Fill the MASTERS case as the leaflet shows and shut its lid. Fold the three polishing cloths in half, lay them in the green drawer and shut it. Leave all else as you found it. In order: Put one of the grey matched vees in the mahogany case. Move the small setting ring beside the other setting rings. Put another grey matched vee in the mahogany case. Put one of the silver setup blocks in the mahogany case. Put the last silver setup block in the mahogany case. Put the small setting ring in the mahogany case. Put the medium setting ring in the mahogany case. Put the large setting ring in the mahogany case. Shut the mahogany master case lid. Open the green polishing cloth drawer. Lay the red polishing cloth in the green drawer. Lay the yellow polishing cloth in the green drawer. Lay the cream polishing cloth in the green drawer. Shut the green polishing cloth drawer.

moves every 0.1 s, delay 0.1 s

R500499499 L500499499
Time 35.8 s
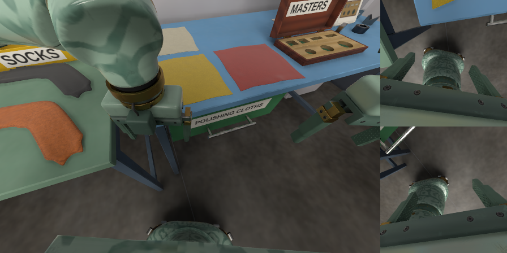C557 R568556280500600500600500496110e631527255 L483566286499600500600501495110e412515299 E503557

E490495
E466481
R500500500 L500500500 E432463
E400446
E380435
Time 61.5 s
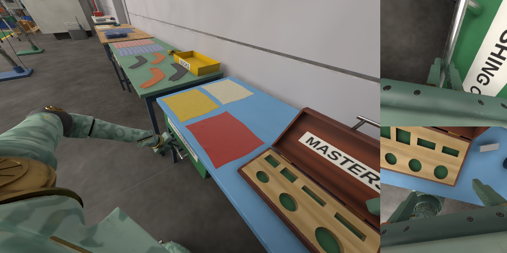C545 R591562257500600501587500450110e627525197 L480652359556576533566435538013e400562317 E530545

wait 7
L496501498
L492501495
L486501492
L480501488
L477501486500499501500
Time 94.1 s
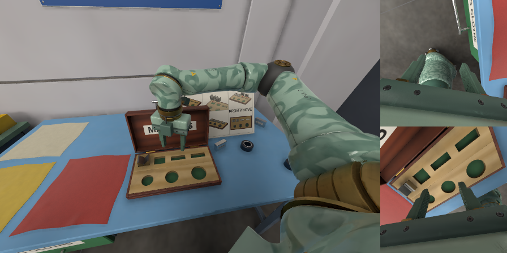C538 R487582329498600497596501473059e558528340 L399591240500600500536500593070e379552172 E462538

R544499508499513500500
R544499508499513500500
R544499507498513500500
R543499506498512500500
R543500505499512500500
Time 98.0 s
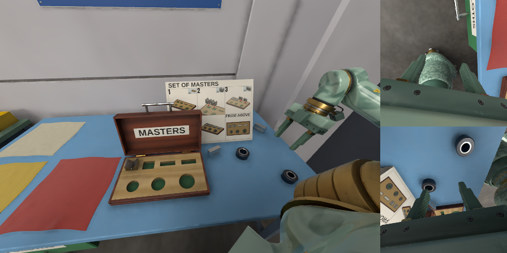C538 R585581333466594492523500403059e625552271 L399592241500600500536500593070e377552172 E462538

B491450521
B492449522
B492449522
B492451521
B492453520
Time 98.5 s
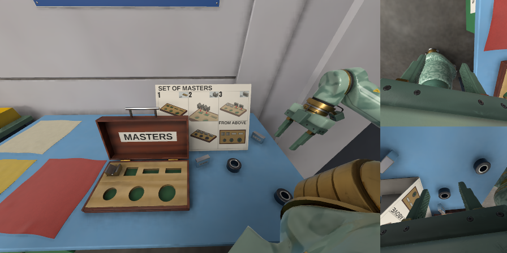C538 R585581333466594492523500403059e625552270 L399592240500600500536500593070e376552172 E462538

B493457518
B493461517
B494468514
B496474512
B497480509
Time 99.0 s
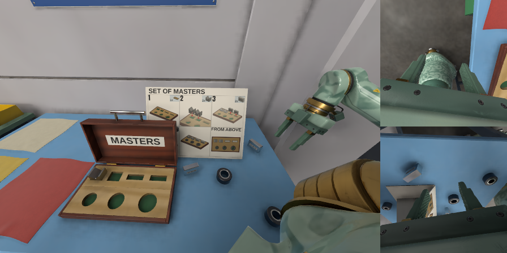C538 R585581333466594492523500403059e626552272 L399592240500600500536500593070e377552172 E462538

B498487506
B499494502
hold
hold
hold
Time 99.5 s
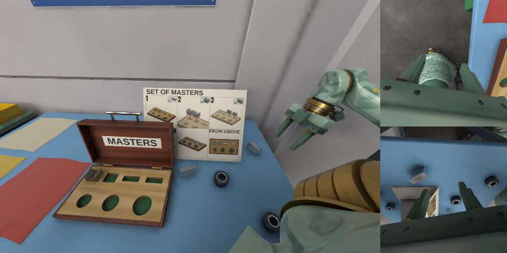C538 R585581333466594492523500403059e627552273 L399592241500600500536500593070e379552172 E462538

hold
R503501509500502502500
R506503520499503504500
R507505532499505506500
R507506540499506507500
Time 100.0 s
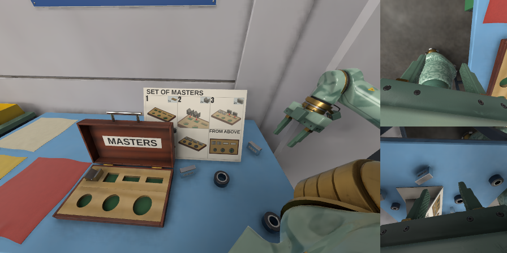C538 R586582339462592492520500402059e627552275 L399592241500600500536500593070e379552172 E462538

R505506543499507508500e493504531
R501506545500508509500e490504531
R501502502500500500500
hold
hold
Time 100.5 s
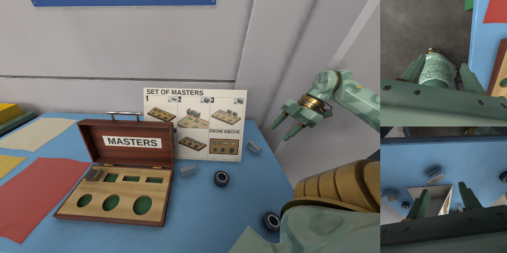C538 R588583347457590493516500401059e626551282 L399592241500600500536500593070e379552172 E462538

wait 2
R496497501502501499497
R492493502505503497500
R488489503508505495500
R485487504510506494500
R485488507510507494500
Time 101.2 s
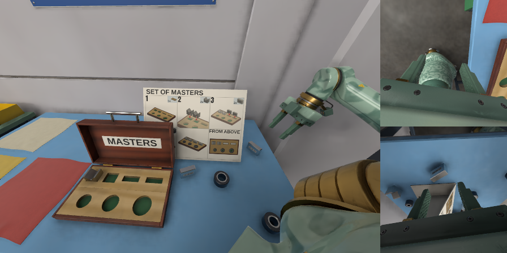C538 R583580348463593503511508401056e625553281 L399592240500600500536500593070e379552172 E462538

R486489509510507494500
R486491509509506495503
R486494510508505496500e497504510
R487496516504504498500e495501517 Le500502501
R489497522e493496523
